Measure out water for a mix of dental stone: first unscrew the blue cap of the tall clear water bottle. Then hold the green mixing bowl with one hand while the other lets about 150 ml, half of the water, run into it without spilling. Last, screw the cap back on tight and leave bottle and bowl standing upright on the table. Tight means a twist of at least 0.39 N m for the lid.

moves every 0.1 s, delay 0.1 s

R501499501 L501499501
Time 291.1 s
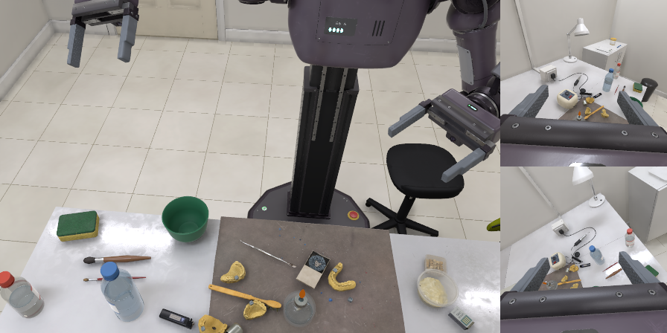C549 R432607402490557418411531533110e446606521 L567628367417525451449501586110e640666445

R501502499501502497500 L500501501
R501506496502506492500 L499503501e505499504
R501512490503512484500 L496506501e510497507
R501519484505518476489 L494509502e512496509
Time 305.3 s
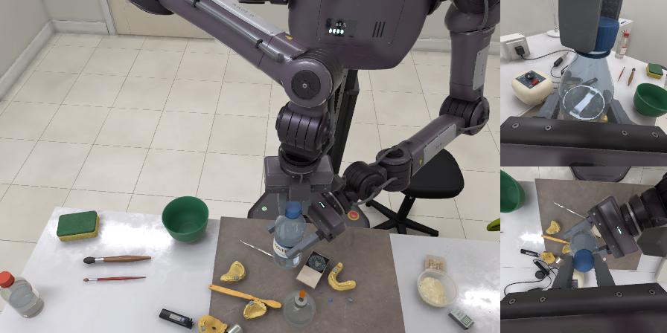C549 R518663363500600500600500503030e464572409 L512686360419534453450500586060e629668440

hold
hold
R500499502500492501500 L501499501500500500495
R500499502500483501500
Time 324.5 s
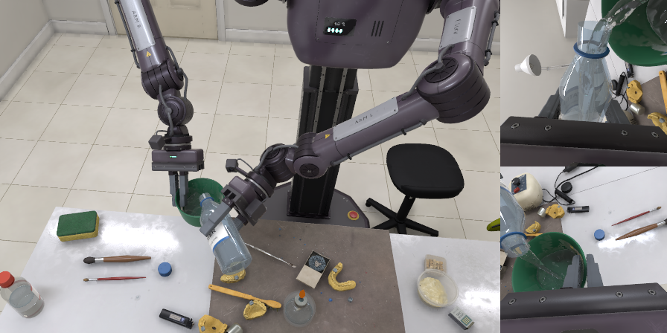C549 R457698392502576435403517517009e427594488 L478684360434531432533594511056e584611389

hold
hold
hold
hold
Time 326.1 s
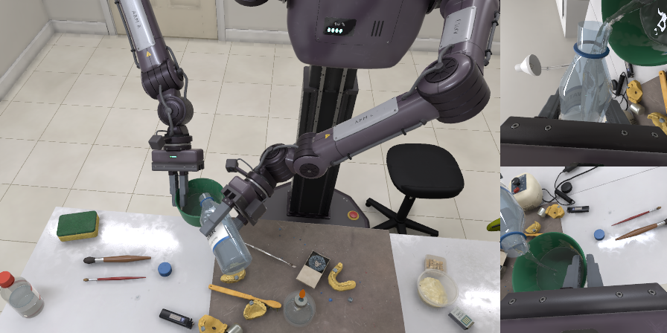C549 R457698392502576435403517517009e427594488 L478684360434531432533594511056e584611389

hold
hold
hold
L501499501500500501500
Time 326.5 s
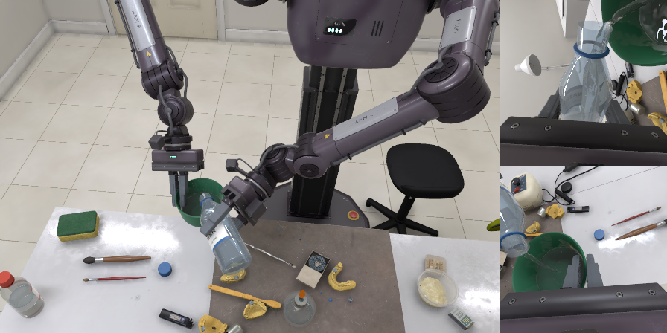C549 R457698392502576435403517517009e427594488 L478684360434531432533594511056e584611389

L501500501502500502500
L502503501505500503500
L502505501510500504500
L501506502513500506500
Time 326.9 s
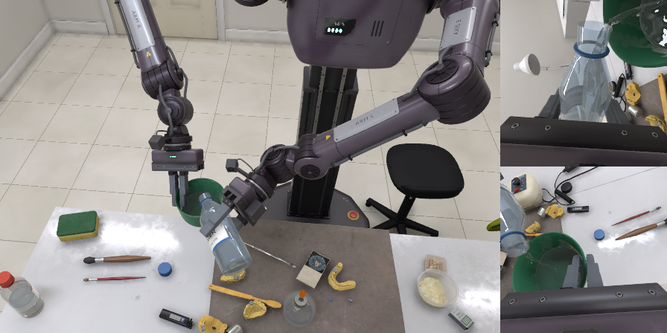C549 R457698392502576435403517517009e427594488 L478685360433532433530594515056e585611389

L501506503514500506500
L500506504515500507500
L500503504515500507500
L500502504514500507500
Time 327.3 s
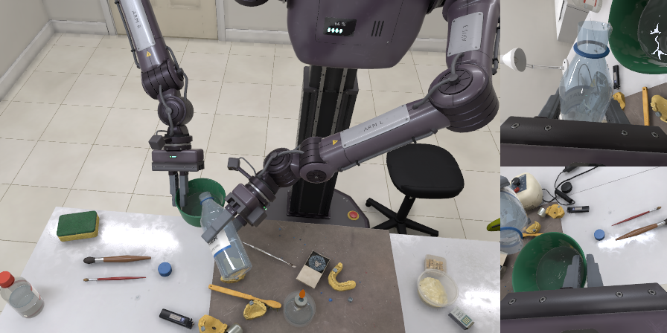C549 R457698392502576435403517517009e427594488 L477689361430540441522591535056e591616388

L500500504514500507500
L500500504513500506500
L500499503510500505500
L501498502506500503500
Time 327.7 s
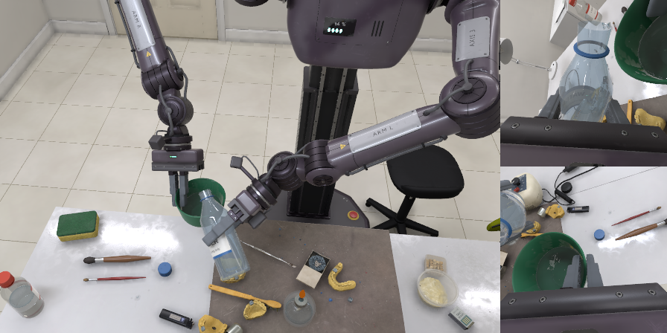C549 R457698392502576435403517517009e427594488 L477690362426544450513583555056e596619388

hold
hold
L501498501500500500500
hold
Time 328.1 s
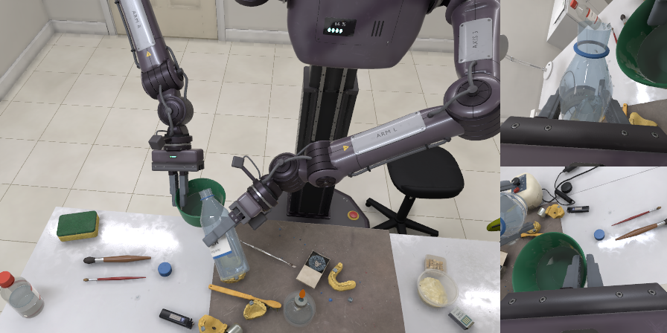C549 R457698392502576435403517517009e427594488 L477690363425545452511580559056e597619388

hold
hold
hold
L501499501
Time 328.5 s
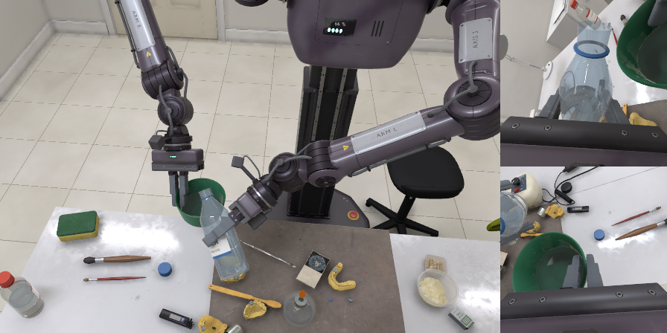C549 R457698392502576435403517518009e427594488 L477689363425545453511580560056e597619388

L501500501
hold
hold
hold
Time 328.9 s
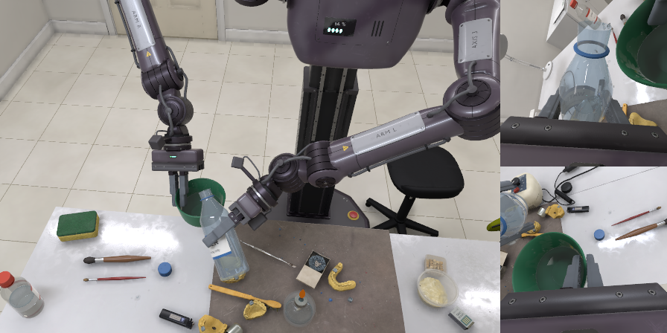C549 R457698392502576435403517518009e427594488 L477690363425545452511580559056e597619388

R498499502 L502498501500500501500
R494501504 L501498501501500501500
R488506505 L501499502503500501500
R484511507 L501498502504500502500
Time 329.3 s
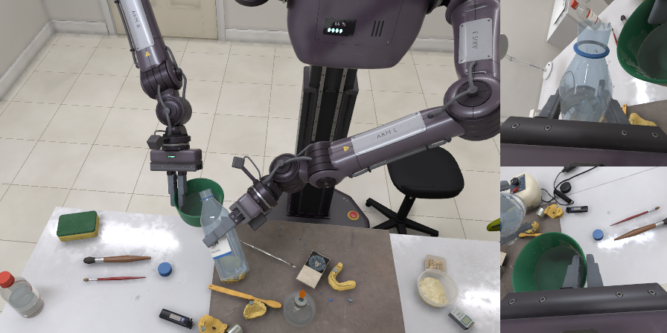C549 R456698392502576435403517517009e428594488 L477690363424545453510579560056e597620388

R483517507 L501498502505500503500
R484522507 L501498502506500503500
R488526505 L501498501507500503500
R492527504 L501498502507501503500
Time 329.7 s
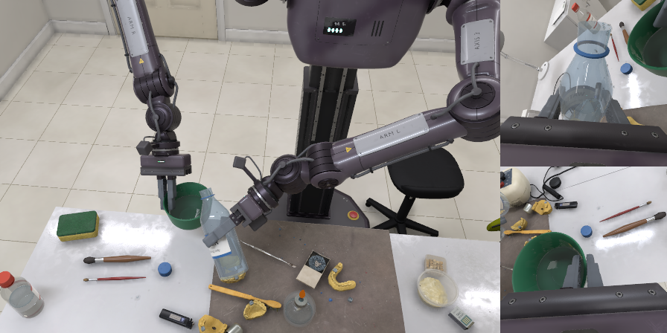C549 R448706395502576435403517517009e427595485 L476690363423546457507574567056e599621388

R497523502 L501498502506500503500
R499519502 L501497501504500502500
R500513502 L501498502503500502500
R501508502 L502499502502500501500
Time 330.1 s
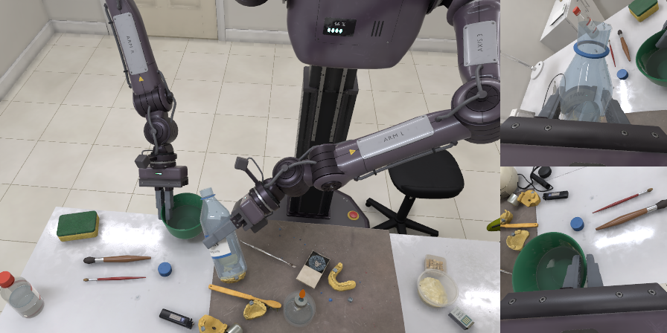C549 R445717395502576435403517517009e426600477 L476689363421547461504568573056e601621388

R502504501
R501502501 L501498501
hold
hold
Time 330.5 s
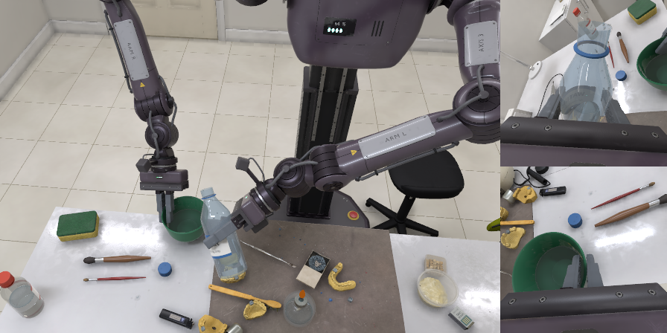C549 R445720396502575434403517517009e425601474 L476689364420547462504566575056e601622388

hold
hold
hold
hold
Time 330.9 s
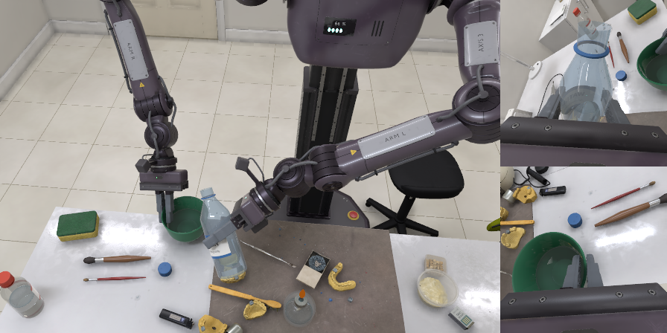C549 R445720395502576435403518517009e425601474 L476689364420547462504566575056e601622388

hold
hold
hold
R501500501499500501526
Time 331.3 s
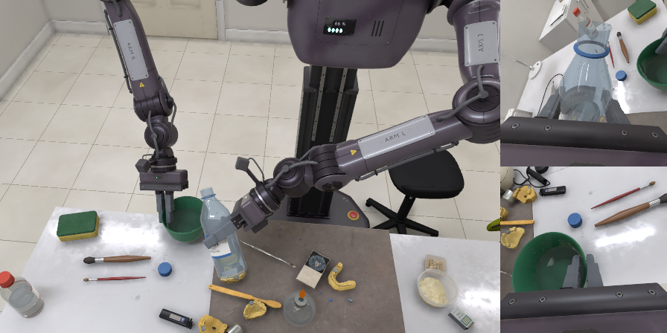C549 R445720395502576435403518517009e425601474 L476689364420547462504566575056e601622388

hold
R501501501
hold
hold
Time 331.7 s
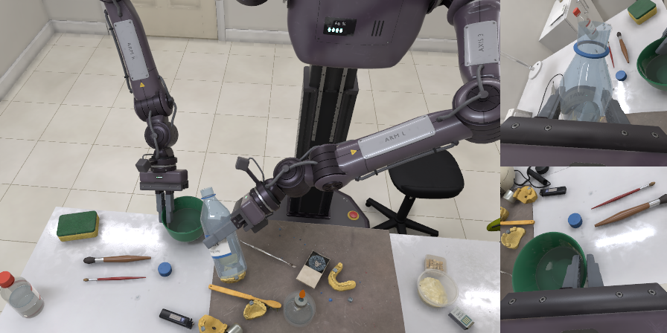C549 R445720396502575434403518517016e425602474 L476689364420547462504566575056e601622388

hold
R501497502
R501494504
R501489506
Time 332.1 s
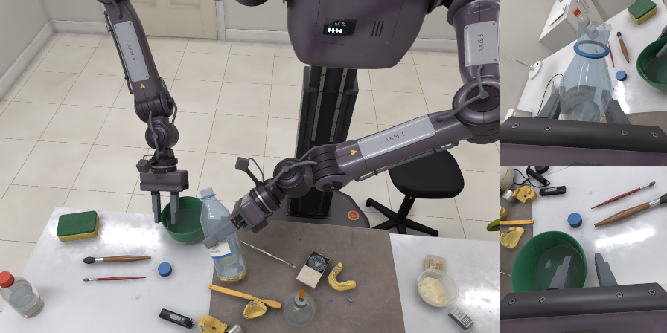C549 R445720396502575434403517517035e425602474 L476689363420547462504566575056e601622388

R500482509
R499475511502500500500
R499471509505499501500
R500473501509498502506
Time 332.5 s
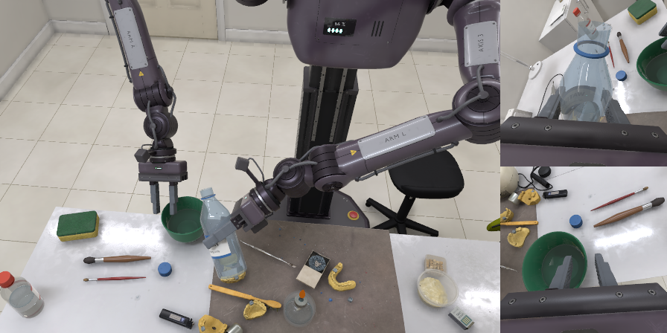C549 R445713399501576435403517518035e426596482 L476689363420547462504566575056e601622388

R501480487514497502500
R502488475518496503513
R502500466520496503500
R502509462520496503514
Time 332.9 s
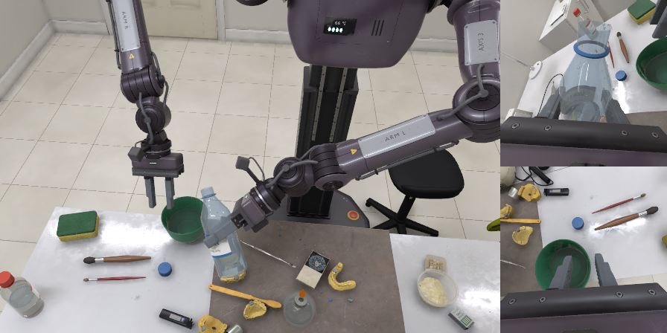C549 R445704394501587451402511516039e427595484 L476689364420547462504567575056e601622388

R504515462520495503500
R505519465520495502500
R505522469520495502500
R504521476518496502500
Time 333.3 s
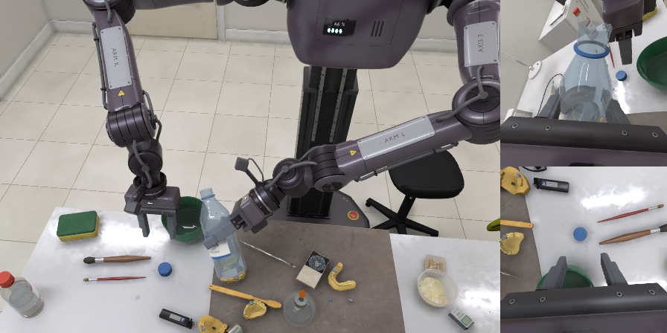C549 R446711377501598479401503511053e427606455 L476689363420547462504566575056e601622388

R504517485513497501500
R502511493507498501500
R500504498
R500500501
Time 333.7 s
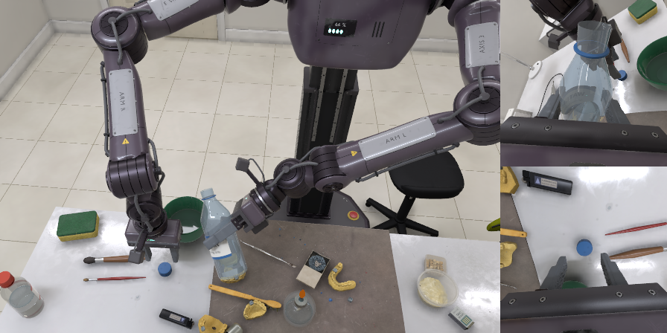C549 R447719369500600499400500506053e436612434 L476689363420547462504566575056e601622388

R501499502500500500500
hold
hold
hold
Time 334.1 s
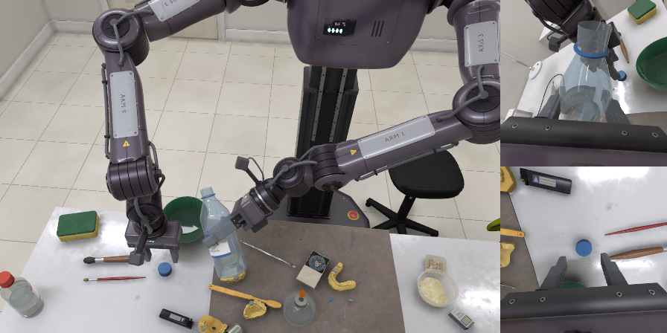C549 R447719369500600500400500506053e436612433 L476689364420547462504567575056e601622388

R500504500
R500509500
R500516500
R500520500
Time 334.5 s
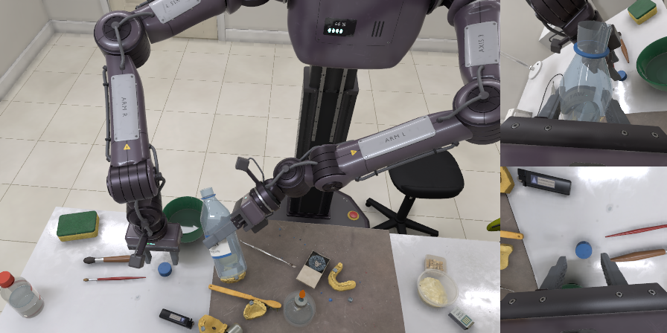C549 R447722369500600500400500506053e437614432 L476689364420547462504566575056e601622388

R501520500
R501516501
R501510501
R501505501
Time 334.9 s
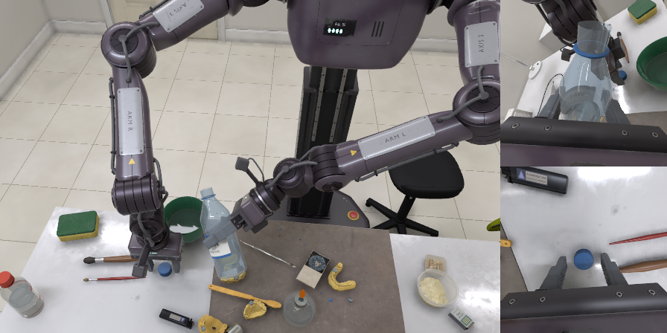C549 R446730368500600500400500506053e440618430 L476689363420547462504566575056e601622388

hold
hold
R501499501500500500493
hold
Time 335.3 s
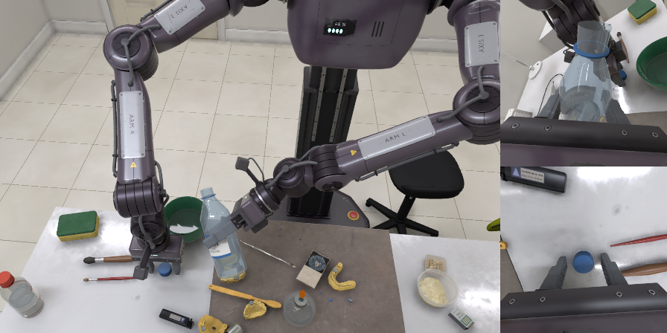C549 R446732368500600500400500506053e440619429 L476689364420547462504566575056e601622388

hold
hold
R501499502500500500493
hold
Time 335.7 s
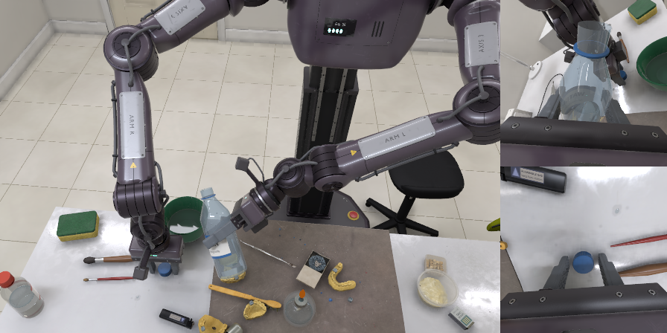C549 R446732368500600500400500506046e440619429 L476689363420547462504566575056e601622388

R501498501500500500493
hold
R501498501500500500493
R501499501
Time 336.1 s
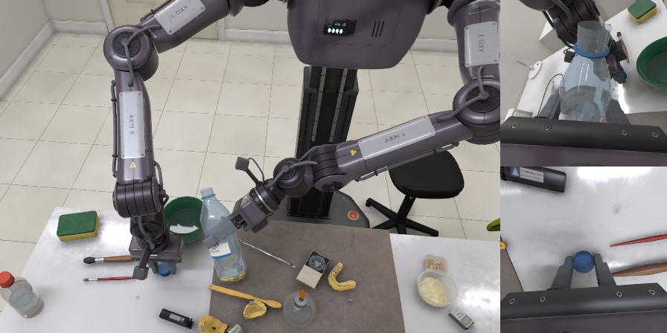C549 R446732368500600500400500506032e440619429 L476689363420547462504566575056e601622388

hold
hold
R502494501500500500493 L505498501502498502500
R502488501 L510498500504497503500
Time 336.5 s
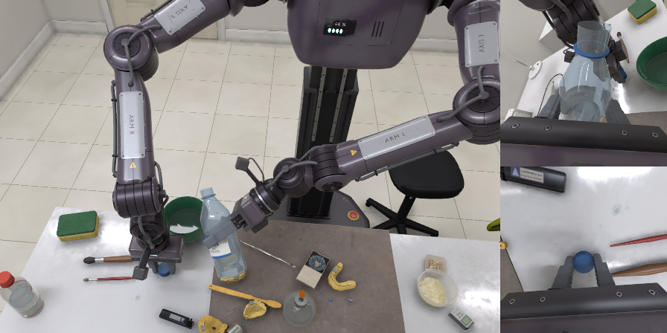C549 R446732368500600500400500506031e441619429 L476689364420547462504566575056e601622388

R503476501499496501500 L517497499507495505500
R507466501500490501500 L522496499509492508500
R514457500500481500500 L525497499511491509500
R522452500500472500500e495478499 L526498499512491509500
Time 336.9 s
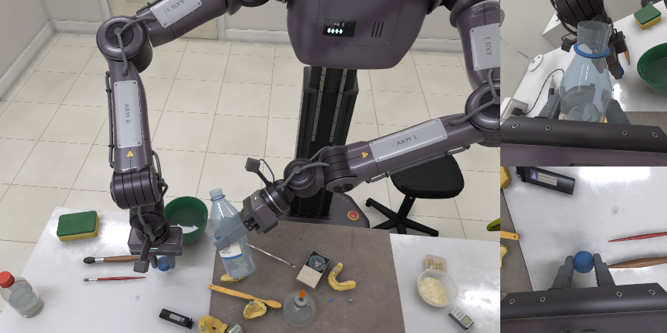C549 R447723368500600500400500499030e437614431 L482688363420545460492558581056e608624388

R528451499501467500500e498478497 L525497498512491510500
R533451499501466500500e501480493 L525497498512491510500
R536453499501466500500 L526497498512492510500
R538454498500465500500e506479487 L526496498512492510500
